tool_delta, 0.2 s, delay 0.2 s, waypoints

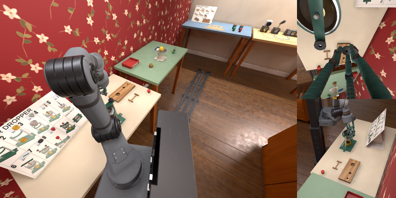R -302 523 533, -22 92 34, -93 -9 -35, 28. Base. Camera 756, 0 74 67, 100 0 0

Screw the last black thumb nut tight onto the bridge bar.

R534550466498514469494 B500500500
